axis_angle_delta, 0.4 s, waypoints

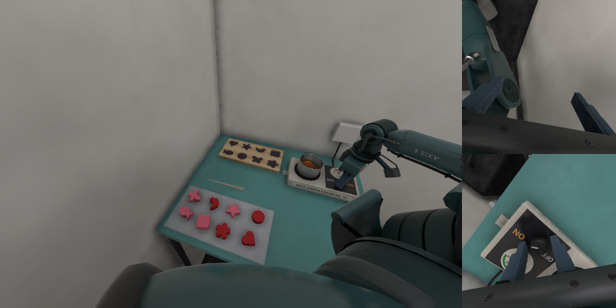R 262 -558 864, 0 0 -100, -16 99 0, 37. L 42 291 546, 58 -4 -81, 51 79 33, 110. Base. Head -27 43. Camera 104 -37 1338, 66 -33 -68, -45 -89 0

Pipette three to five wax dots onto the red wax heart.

right position: -0.1 0.0 1.0; rotation: -0.31 0.95 0.03 0.7; gripper: 4.0
left position: 0.0 0.0 0.0
base: 0.0 0.0 0.0
head: 0.1 -0.2
